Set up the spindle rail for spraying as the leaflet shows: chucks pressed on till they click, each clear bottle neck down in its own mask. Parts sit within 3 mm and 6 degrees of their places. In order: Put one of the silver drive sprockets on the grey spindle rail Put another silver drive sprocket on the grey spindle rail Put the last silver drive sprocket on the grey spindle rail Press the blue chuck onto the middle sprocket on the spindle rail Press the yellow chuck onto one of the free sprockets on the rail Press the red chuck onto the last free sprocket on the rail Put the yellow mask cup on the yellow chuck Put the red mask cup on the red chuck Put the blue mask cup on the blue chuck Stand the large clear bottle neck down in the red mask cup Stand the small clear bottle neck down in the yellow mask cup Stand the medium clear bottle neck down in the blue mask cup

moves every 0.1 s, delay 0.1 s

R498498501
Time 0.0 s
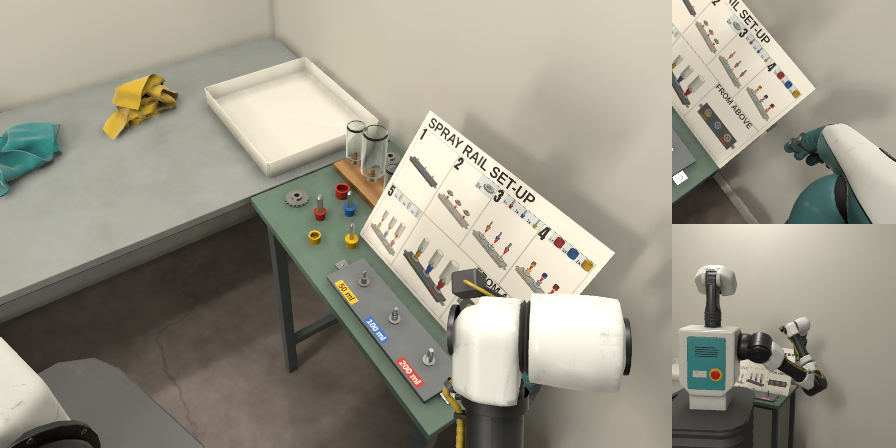C547 R561642329500600500562500579096t515488623i521606624m504606625r487607622l472604602e527651257

B501504502
B502514506
R498498502 B503529512
B505543518
B506553523
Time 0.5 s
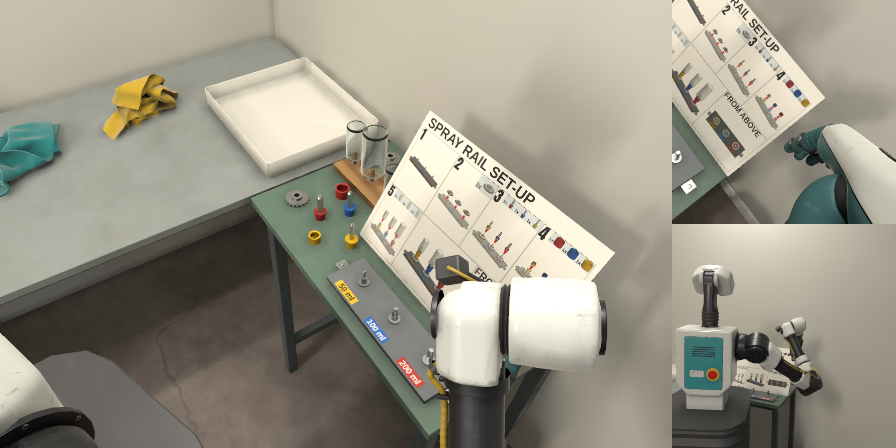C547 R556642336499600500560500580096t515488623i521606624m504606625r487607622l472604602e523652264

B507560526
B507563527
B507563527
B506557525
B506548522
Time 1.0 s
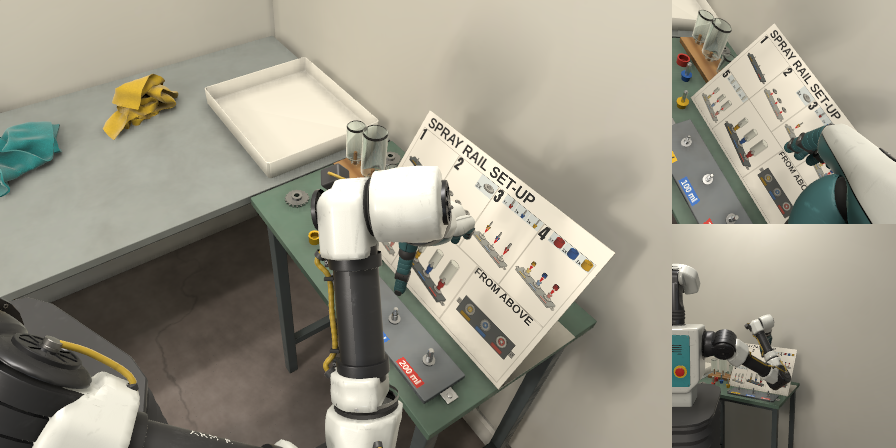C547 R527642371500600500552500585096t515488623i521606624m504606625r487607622l472604602e503651294

B504536516
B503522509
hold
hold
hold
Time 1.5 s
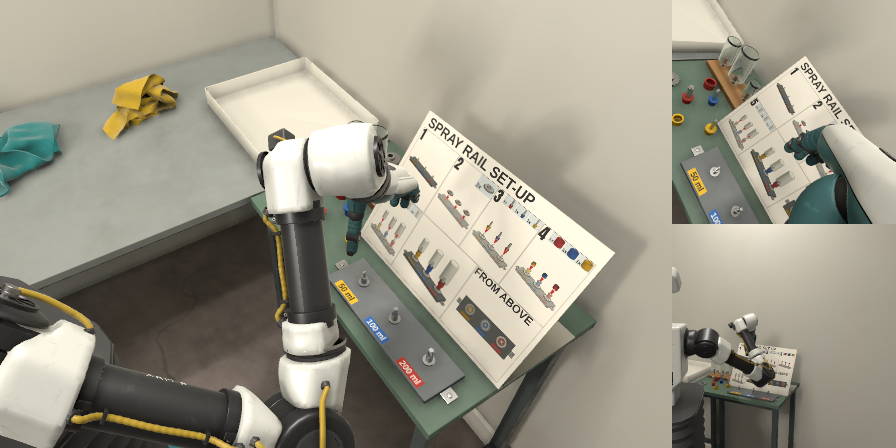C547 R514642385500600500549500587096t515488623i521606624m504606625r487607622l472604602e492651308

hold
hold
hold
hold
hold
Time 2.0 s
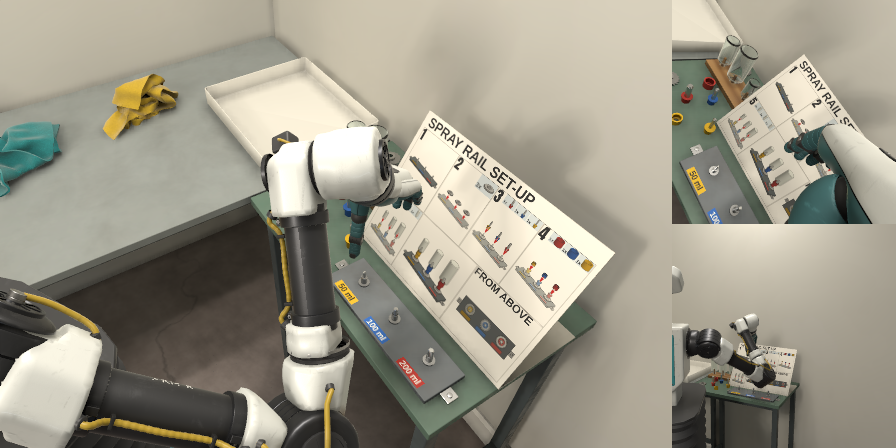C547 R514642384500600500549500587096t515488623i521606624m504606625r487607622l472604602e491651309

hold
hold
R498498500
hold
R499498502
R503498505501499500500
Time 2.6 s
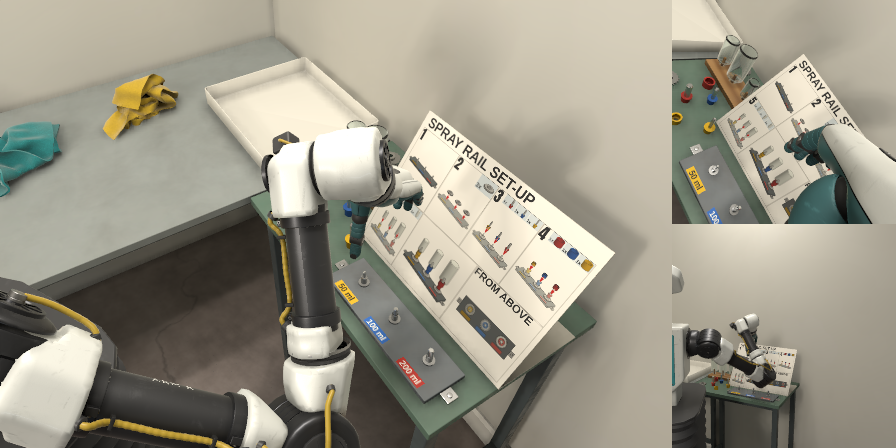C547 R515642384500600500549500587096t515488623i521606624m504606625r487607622l472604602e492651309

R507499510502499499500
R512499516503498498500
R515501522504496498500
R519502529505495497500
R520505534504494496500
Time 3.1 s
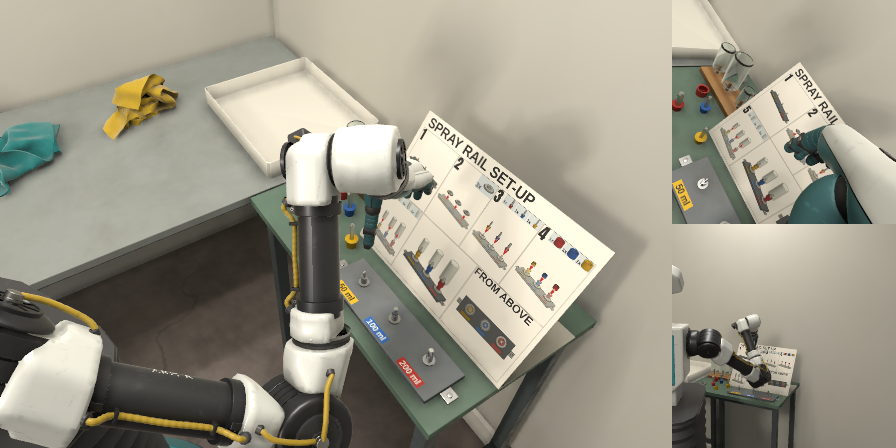C547 R520643391501600504545496589096t515488623i521606624m504606625r487607622l472604602e490653316

R518507540503493494500
R515509545502491493500
R509510549501489492500
R503511553499488491500
R495511555497486490500
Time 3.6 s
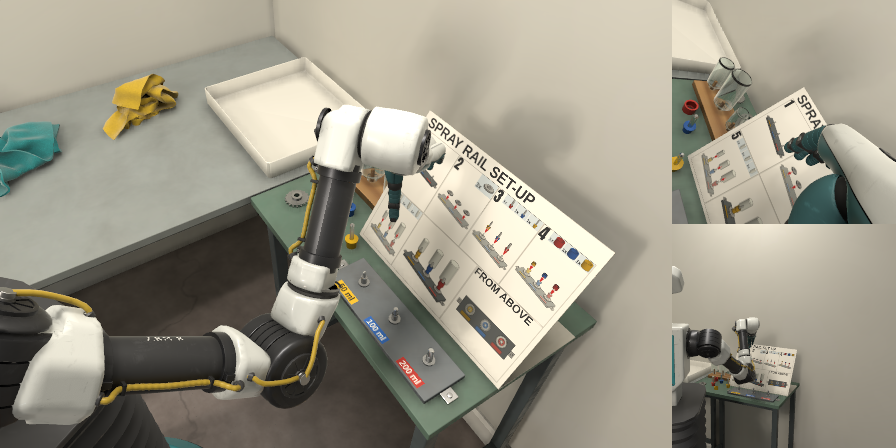C547 R528647411509599508532489594096t515488623i521606624m504606625r487607622l472604602e482656337

R488510556496485489500
R481508556495483489500
R477505552495483489500
R474501547495484489500
R474499540496485489500
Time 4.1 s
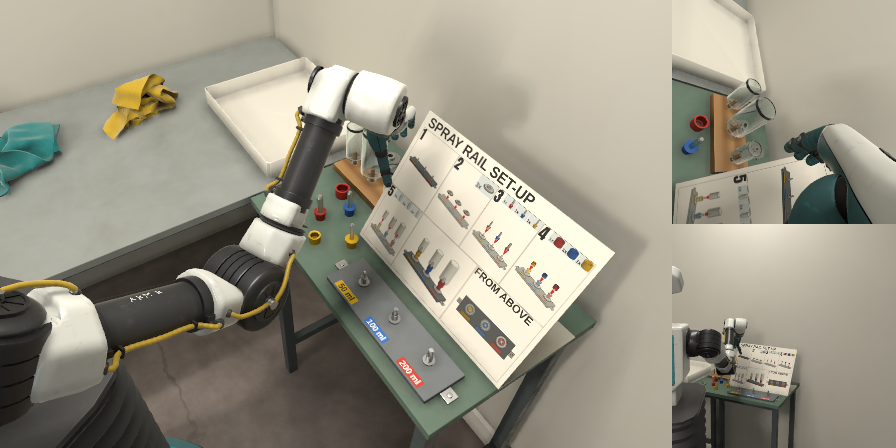C547 R523652437523597505505494600096t515488623i521606624m504606625r487607622l472604602e468650361

R476498532496487491500
R481498523497490493500
R487497514498494495500
R493497507
R497497502500499499500
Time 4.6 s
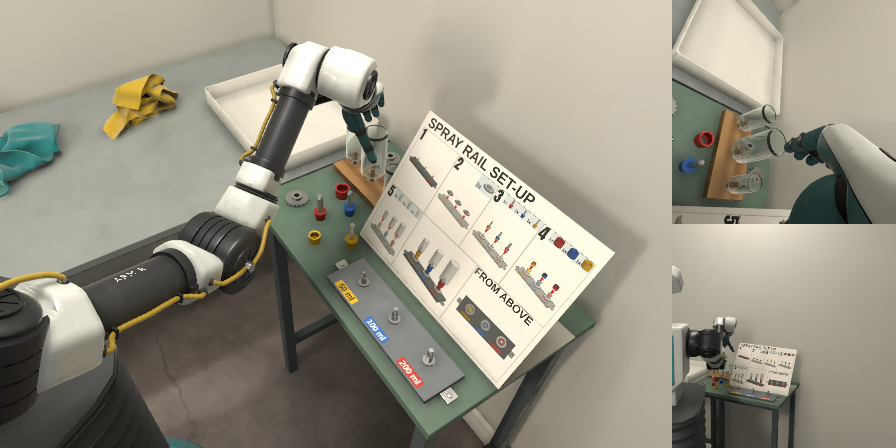C547 R515652449534594504488500599096t515488623i521606624m504606625r487607622l472604602e459644372

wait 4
R498498499
R497497499
hold
hold
hold
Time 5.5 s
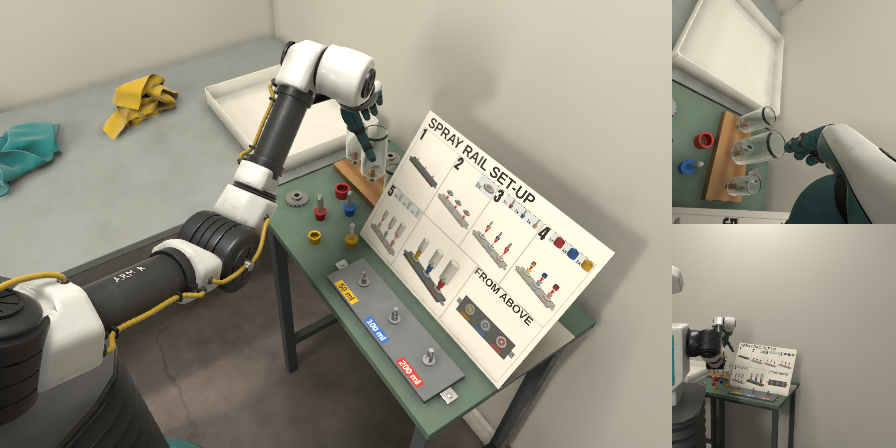C547 R514651449534594504488500599096t515488623i521606624m504606625r487607622l472604602e459644372

hold
Ri499500500m500492500r500498500
Ri497500500m500470494r500475500l501490505
Ri495500500m501447474r501445484l504460505
Ri495500500m502449453r502441459l507438483
Rm502470457r502462446l506448457
Rr502487462l503476456
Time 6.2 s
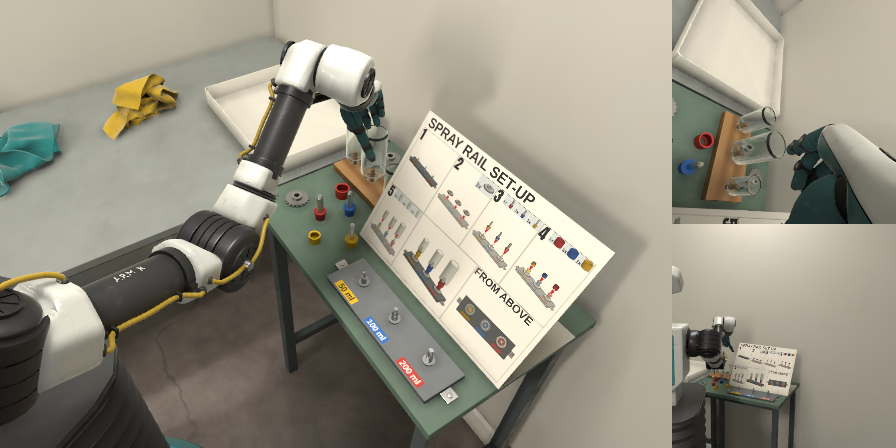C547 R514651449534594504488500599076t515488623i516605624m505553599r488552605l476562606e459644372

Rr501499484l500498475
Rl500501491
Rr500500499l500501497
Rr500500499
Rl500500499
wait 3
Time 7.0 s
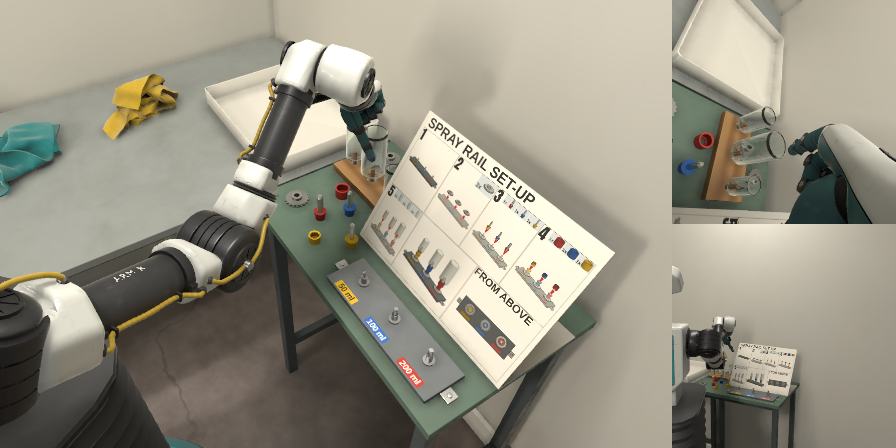C547 R514651449534594504488500599072t515488623i515605624m506543575r490540566l478539560e459644372

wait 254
R493503503500498500500t500506502i500488502
R486510508500496500500t500512501i500483498
R476519515500493500500i500485496
R470525519500490500500t500511499i500487486
R466531523500488500500t500509495i501488485
R465535523500488500500t500511488i501489488
